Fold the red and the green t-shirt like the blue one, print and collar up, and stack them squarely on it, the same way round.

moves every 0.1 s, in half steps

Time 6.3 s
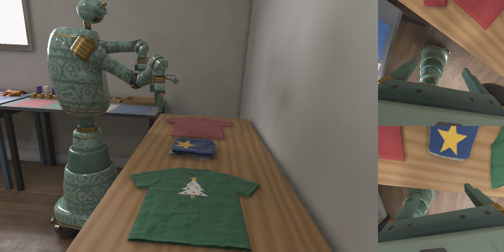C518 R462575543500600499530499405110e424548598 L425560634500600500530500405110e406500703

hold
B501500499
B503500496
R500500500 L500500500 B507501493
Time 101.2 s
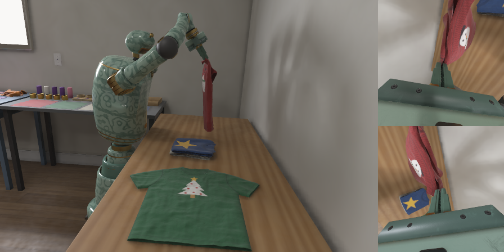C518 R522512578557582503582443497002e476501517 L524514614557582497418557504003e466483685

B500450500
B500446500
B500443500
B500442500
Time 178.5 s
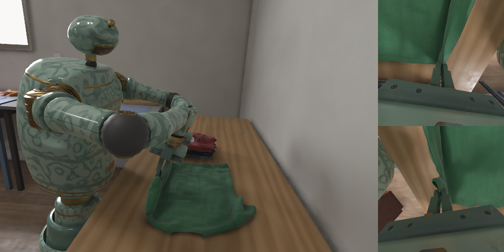C518 R482604425471596494596528494006e472543361 L487618494475597501403475506004e480567563

R556498498503500513500 L523494499501500514500
R553504498504500515500 L522498498501500514500
R550510498504502515500 L520500499500500513500
R547516498504502515500 L520502499500500513500
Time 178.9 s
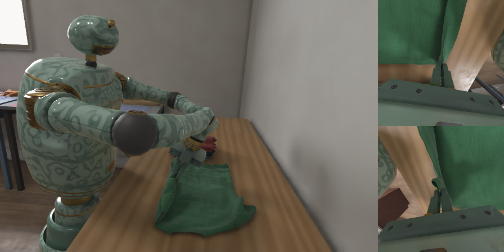C518 R494605424460592497592540494006e476545367 L492618494464593502407464505004e482566559

R543520499503502513500 L517504499501500514500
R537524498505502512500 L514506499501500514500
R532526497505500512500 L512508498500500513500
R526528500503500513495 L510510500500500513500
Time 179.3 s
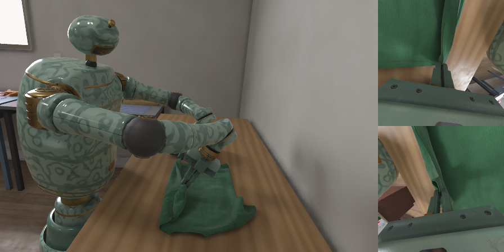C518 R502610424450587500587550495006e479549374 L495619494454589503411454505004e484566555

R520530499503502513500 L507510499500500513500
R514530499503502510500 L506510501502500512500
R510528500503500510500 L503510500502500512500
R506528501503500510500 L502510499500500510500
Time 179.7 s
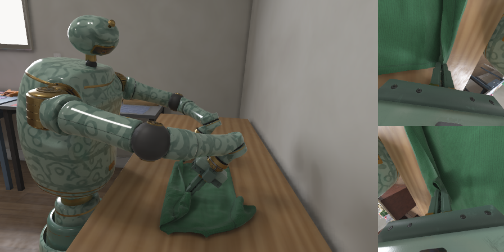C518 R506616424442581502581558496004e481555381 L497622494446584503416446505004e485566551

R503524500502500509500 L500510500499500508500
R498514501 L498506501499500506500
hold
hold
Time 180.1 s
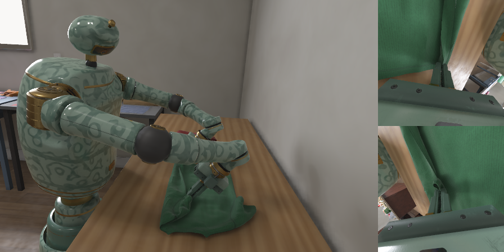C518 R506620424439579503579561496004e482557384 L497623494443582503418443505004e485567550

R499498498
hold
hold
hold
R500498500500500497510 L502496499500500497510
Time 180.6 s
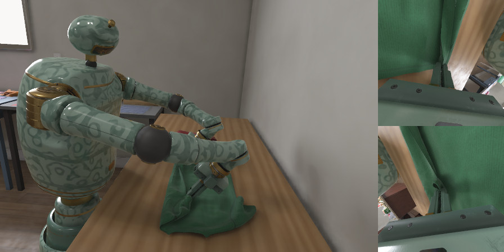C518 R506620424439579503579561496006e482557384 L497623494443582503418443505004e485567550

R503496500499500496520 L503496500501500494520
R503496500501500494500 L502496499499500493500
R504496502499500493500 L503496500499500493500
R512498498499500486500 L511498501500500487500
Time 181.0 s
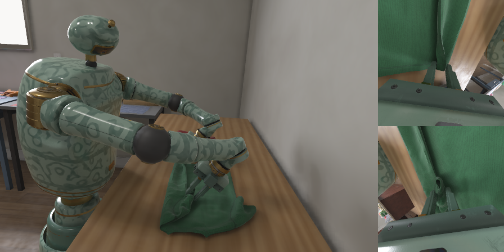C518 R508619424443582503582557496024e481557383 L498623494448585503415448505024e485567551

R523500497498500478500 L520500499499500480500
R526502497500500474500 L522500498499500477500e494510508
R527502498500500474500 L523500499499500477500
R527502498498500476500 L523502499498500478500
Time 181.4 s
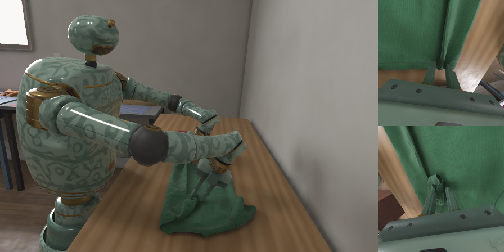C518 R514620423459591502591541495024e480556379 L503623493462593502408462505024e484568553

R526504497498500476500 L524502498498500478500
R526502497500500474500 L523500497499500477500
R526502497500500474500 L522500498499500477500
R527502498498500476500 L523502499498500478500
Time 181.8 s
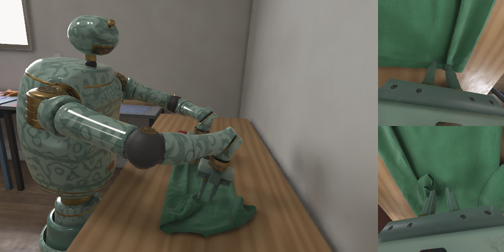C518 R520620423477597501597523495024e479556375 L508623493478598502403478506024e483570554

R524500498498500476504 L523500499498500478503
R519488495498500481500 L523486499499500483500
R515474493500500487506 L520470499500500487505
R513468494500500490500 L520464499500500490500
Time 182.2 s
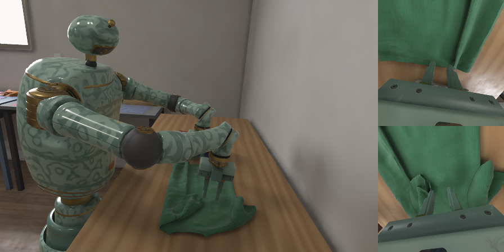C518 R524617422490599501599510495031e477555372 L514620493490599501401490506029e483569555

R511468494501500492503 L520464499498500491503
R512468493501500492500 L520464499498500491500
R512466493498500491503 L519464498501500492500
R512466493498500491500 L519464498501500492500
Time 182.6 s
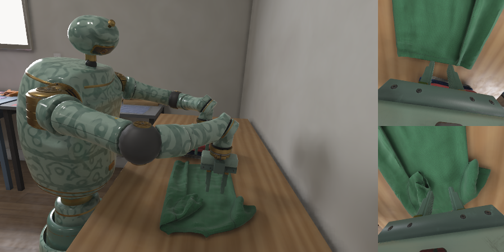C518 R527610420497600500600503495037e477551370 L518612492496600500400496506032e484564555

R509470492501500492500 L517468499500500490500
R506480495501500494500 L513480500
L503492500499500498503
hold
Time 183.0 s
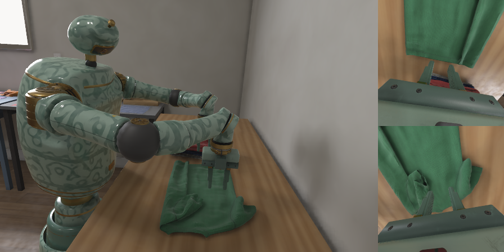C518 R528607419500600500600500495037e476549369 L520608492500600500400500506035e485562555

hold
hold
hold
R476506499499500496506 L482506500500500497500
R453512500499500493512 L462512500501500492504
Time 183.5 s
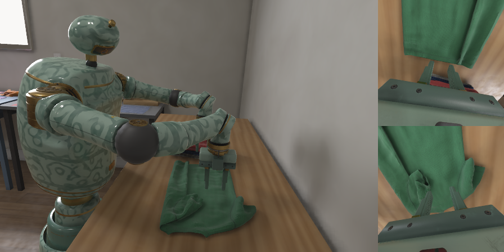C518 R525608419502600500600498495049e476550368 L518609492502600500400502506035e484562556

R443512497501500492500 L453514500500500490500
R445512499500500490506 L453514500500500490500e485520520
R446514498498500491500 L457516501499498493503
R446516498499500493506 L456516500499500493505
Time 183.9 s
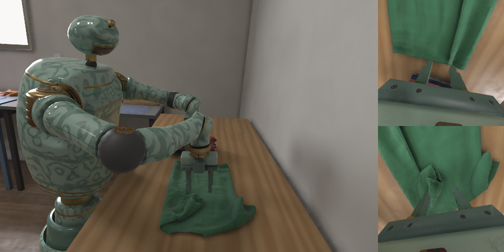C518 R513611419509600499599491495061e470551359 L508613492509600499401509505044e481566561

R446514498499500493500 L456514500501500492500
R450514499499500493500 L459516500501500492500
R469518500 L474520500499500496500
R487524500 L491524502
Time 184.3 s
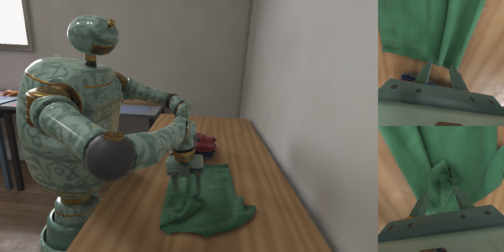C518 R505615419514599499599486495061e466553355 L501617492514599499401514506044e479569563

R498526501500500500500 L500526500
R500526500 L500528500
R499526498 L499526498
R502524499 L500524500
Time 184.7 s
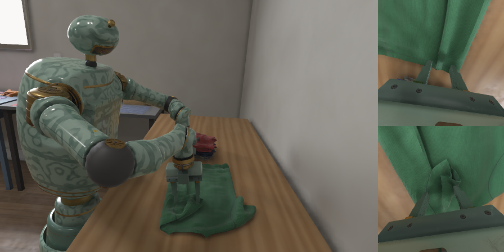C518 R505621419514599499599486495061e466557355 L501623492513599499401513506044e477573563

R513514494 L508514501
R527504488 L516504500
R534498485 L517500499
R534498485 L518500500
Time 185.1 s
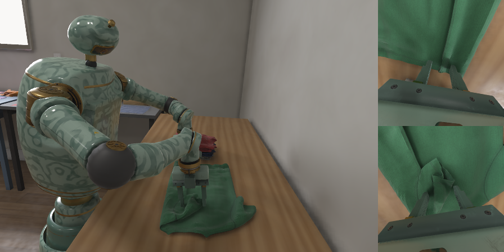C518 R511622416513599499599487495061e466558355 L505624492513599499401513506044e477574562

R531500485 L518500500
R531500485 L519498498
R533498483 L519498498
R533498483 L518500500
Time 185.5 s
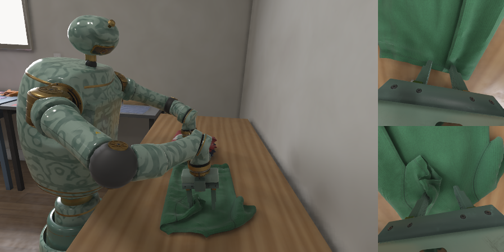C518 R518622413513599499599487495061e467558356 L509624492513599499401513506044e478574561

R534500485 L518500500
R533500486 L518500500
R531498485 L518498500
R533498483 L518498500
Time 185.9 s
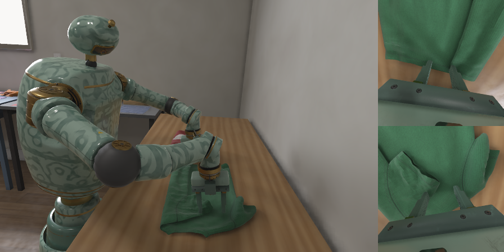C518 R526622409513599499599487495061e468558358 L513625492513599499401513506044e479574560

R533498483 L519500498e501508492
R531498487500500500494 L519498498500500500497
R523486494500500503500 L523484499500500503500
R516472500499500506488 L528468500499500506500
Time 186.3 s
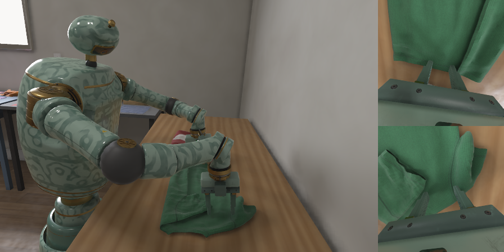C518 R532620407511599499599489495061e470558361 L518623492511599499401512506041e480574558

R512466505501500507500 L531464500501500507500
R512466505501500507482 L531464500502500509496
R512466505502500509500 L531464500500500510500
R512466505500500510494 L531462500499500508497
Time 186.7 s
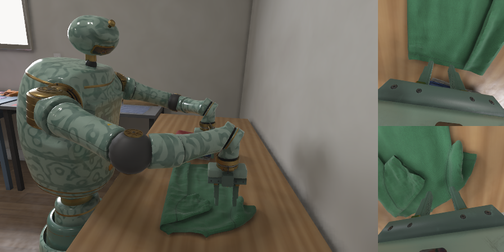C518 R534613408505600500600495495037e473554365 L525615492504600500400504506034e484568554

R512466505499500508500 L530462501501500507500
R509468505501500507500 L527466501501500507500
R505480503 L517480499
L504492499
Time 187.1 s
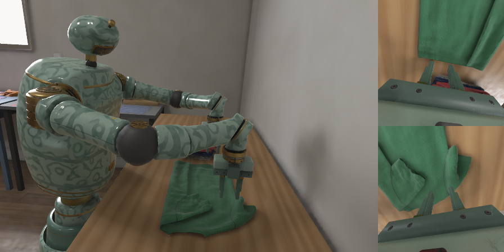C518 R536608409500600500600500495037e476551369 L530609492500600500400500506034e487562550

L500498500500500500500
hold
hold
B500501500
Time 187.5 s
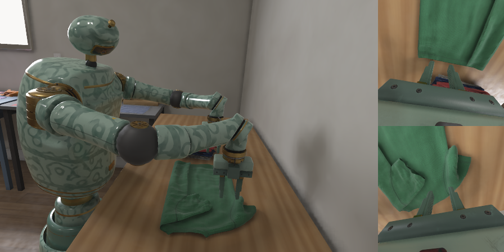C518 R536608409500600500600500495037e476551369 L530609492500600500400500506034e487562550

B503507500
B506517501
R501498504498500501500 B508523502
B507519502
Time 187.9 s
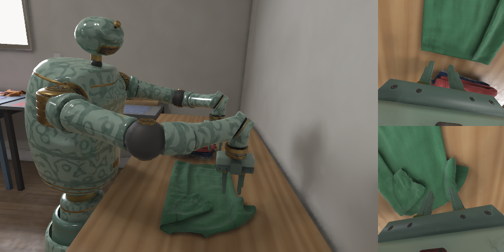C518 R540608417500600500600500495037e479551375 L533609500500600500400500505034e489562556

B504509501
R496500493
L495496494
hold
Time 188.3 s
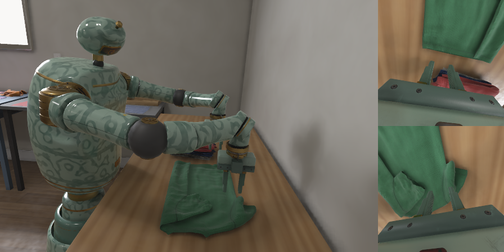C518 R540608418500600500600500495037e480551377 L534609500500600500400500505034e490562558

hold
hold
hold
R508500501 L505504493
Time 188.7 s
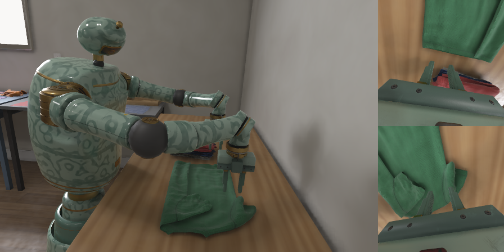C518 R540608418500600500600500495037e480551378 L534609501500600500400500505034e490562558

R518504500 L512508490
R528508500 L517512486
R533508499 L519514482
R534506500 L520516481
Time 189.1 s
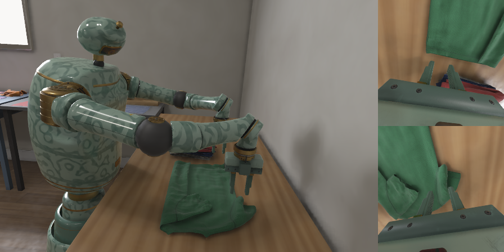C518 R547610418499600500600501495037e483552383 L538612497500600500400500505034e491564553

R537506501 L522516479
R537506501 L522516479
R534506500 L522514482
R528506500500502497500 L519512485
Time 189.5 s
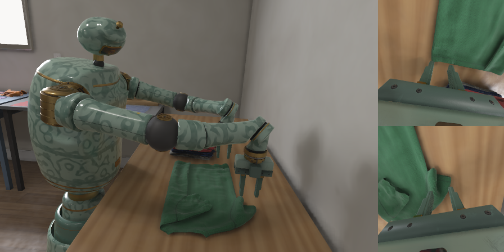C518 R555612418499600500600501495037e486553393 L543616493499600500400499505034e492565546

R523504499 L513508487
R513500500 L506504492
hold
R500498500
hold
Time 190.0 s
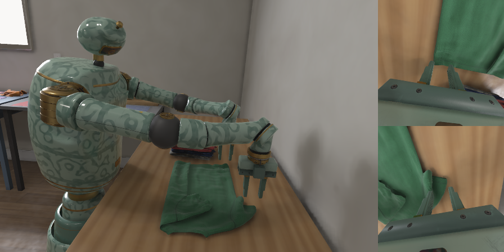C518 R557612418500600501600500495037e488553398 L544617492500600500400500505034e492565543

hold
R500512503496500501497 L499508498
R501528502493500501494 L499520498
R503538503492500499500 L499528498
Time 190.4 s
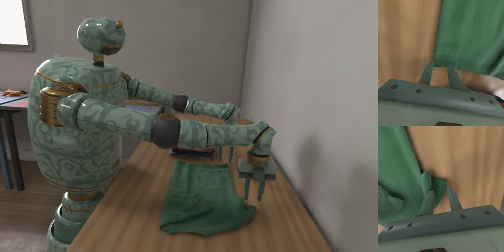C518 R557616418499600497600500495031e488554401 L544620492500600500400500505034e492566542

R503540503492500499500 L500530497
R503536503492500499500 L499526496
R503532503493500501500 L499522498
R501522502 L500516500
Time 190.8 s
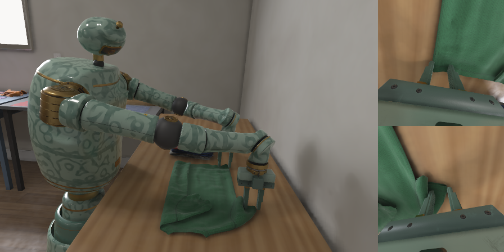C518 R558624419499600492600501495031e488558409 L544626491500600500400500505034e491570541

R501512502499500498497 L500510500
R500508500 L497508500
R499508498 L497508500
hold
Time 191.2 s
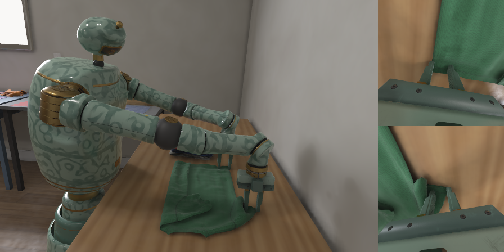C518 R558626419500600492600500495028e488559410 L544628491500600500400500505034e491571541

R498502501 L500502500
hold
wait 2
L497502500
R497504500500500500496 L494504499500500500494
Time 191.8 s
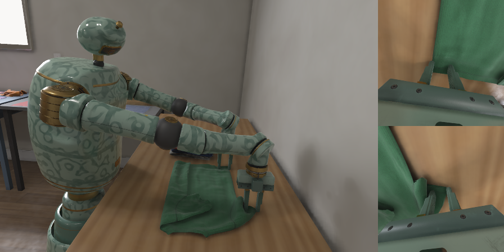C518 R558626419500600491600500495028e488559410 L544628491500600500400500505034e491571540

R496504501 L493504501
R494504499500500500495 L493502501500500500495
R494504499 L493502501
R494504499500500500495 L496504501500500500494
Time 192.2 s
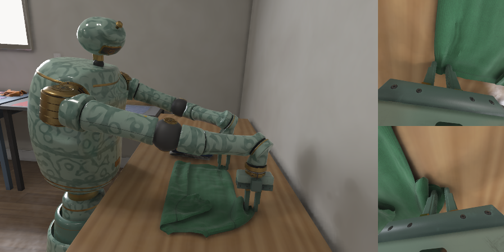C518 R558626419500600491600500495019e488560408 L543628491500600500400500505023e491571542

L494504502
R497504500500500500496 L493502501500500500494
R494504499 L493502501
R494504499500500500497 L494504499500500500497
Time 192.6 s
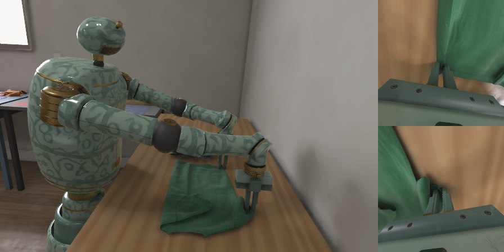C518 R557626419500600491600500495010e488560406 L542628491500600500400500505011e490572543

R494504499 L493504501
R496504501 L493504501500500500497
hold
R497504500 L498504501501500502504
